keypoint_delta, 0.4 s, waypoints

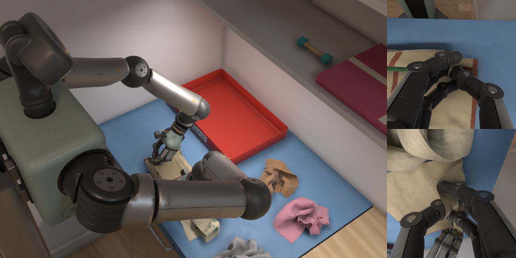R -48 1310 912, -37 90 25, -84 -20 -51, 0, tips 0 -3 142, 23 -7 143, 0 10 151, -23 -7 143. L -137 1310 1076, -56 77 -32, -50 -1 87, 0, tips 0 7 144, 23 4 144, 0 -9 148, -23 7 143. Base. Camera 1349, 0 73 69, 100 -1 0

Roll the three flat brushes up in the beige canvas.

R504500502t500507497i500500500m500483493r500501501 L504501501500499501500499501t500487493i500503499m500513495r500500500 B500500500
